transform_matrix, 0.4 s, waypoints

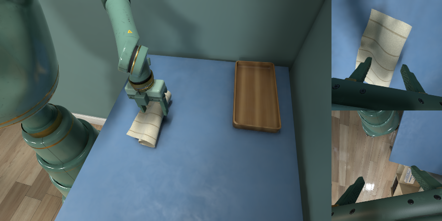R 348 12 262, 0 0 -100, 0 100 0, 110. L 91 388 55, 5 10 -99, 51 85 11, 69. Base. Camera 509 384 593, -60 6 -80, 23 97 -11
right matrix: -1.000 0.000 0.000 0.348 0.000 1.000 0.000 0.012 0.000 0.000 -1.000 0.262; gripper: 0.110
left matrix: -0.858 0.511 0.054 0.091 0.514 0.853 0.095 0.388 0.003 0.109 -0.994 0.055; gripper: 0.069
base: 0.000 0.000 0.000

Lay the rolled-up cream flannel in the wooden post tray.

right matrix: -1.000 0.001 0.000 0.348 0.001 1.000 0.000 0.012 0.000 0.000 -1.000 0.262
left matrix: -0.862 0.503 0.057 0.093 0.506 0.857 0.100 0.392 0.002 0.115 -0.993 0.019; gripper: 0.067
base: 0.000 0.000 -0.001
